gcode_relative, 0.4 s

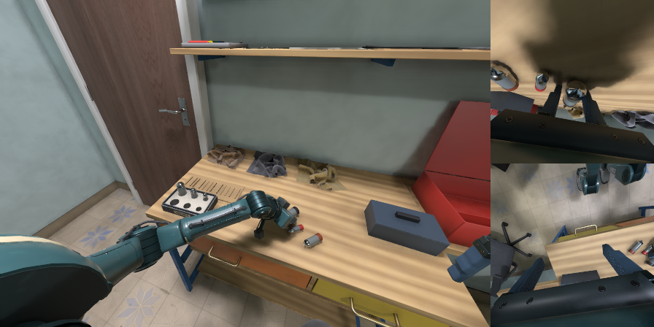R 362 -316 997, 0 0 -100, 0 100 0, 110. L 557 25 797, 57 -42 -71, 60 80 1, 39. Base. Head 20 34. Camera 112 30 1311, 77 28 -56, 34 -94 0

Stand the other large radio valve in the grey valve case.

T2 G91 G1 X0.0 Y0.1 Z-0.1 A-0.4 B-0.2 C0.0 S29.0
